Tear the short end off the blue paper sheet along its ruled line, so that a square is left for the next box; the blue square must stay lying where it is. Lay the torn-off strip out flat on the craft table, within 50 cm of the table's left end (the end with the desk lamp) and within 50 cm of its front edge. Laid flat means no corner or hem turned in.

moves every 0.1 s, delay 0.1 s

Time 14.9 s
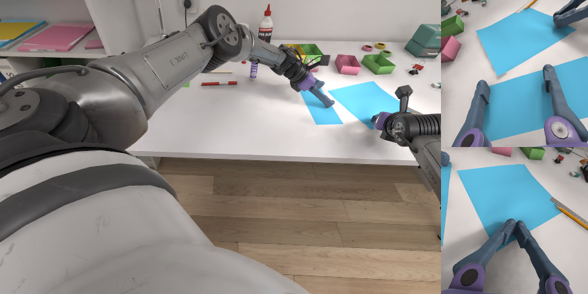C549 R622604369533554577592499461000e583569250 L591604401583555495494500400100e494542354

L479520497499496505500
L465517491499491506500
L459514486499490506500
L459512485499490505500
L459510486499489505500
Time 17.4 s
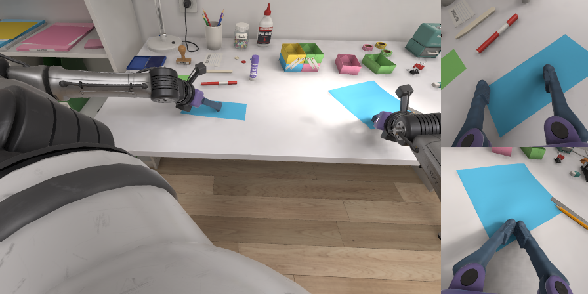C549 R621604368533554577592499461000e583569249 L485605391538567563586500449100e391550330

L501505502
R503522497 L501503502
R503508496e506499497 L501491502e499495499
R503492495e515493493 L502478502e498490500
R502475494e520488491 L502467499e497489498
R497462492500500500535e522488488 L500463495e496493496
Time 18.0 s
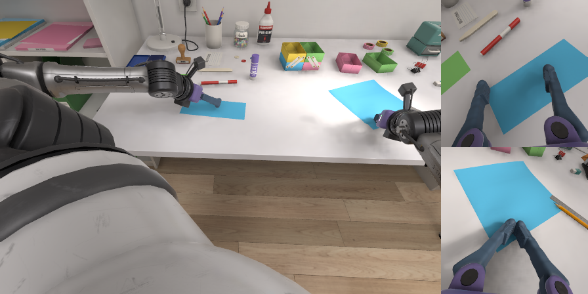C549 R621603366533557575592499460000e586568246 L484600391538568563586500449100e389548328

R491462481 L498462492e495499493
R487465470500500500540 L498460490e496503493
R485466464500500500540 L497459489e498503495
R484467463500500501540 L497462489e500501498
R485468463500500501540 L498478493e500500499
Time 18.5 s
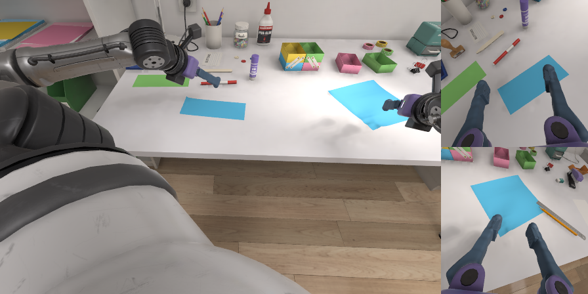C549 R616583354533557575592499460049e600568234 L483578386538568563586500449100e387548325

R486470465499500500537 L500493498e502500501
R491481478 Le502502501
hold
hold
hold
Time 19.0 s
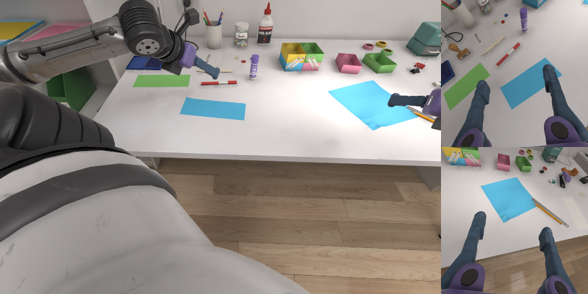C549 R610571340533557575592499460100e606568225 L483572384538568563586500449100e387549325

hold
hold
hold
hold
hold
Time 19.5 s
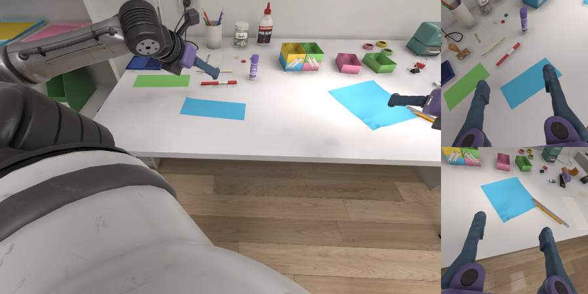C549 R610571340533558575592499460100e606568225 L483573384538568563586500449100e387549325

hold
hold
hold
hold
hold
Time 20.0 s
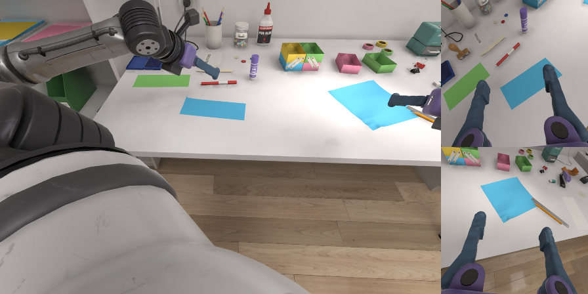C549 R610571340533558575592499460100e606568225 L483573384538568563586500449100e387549325

done
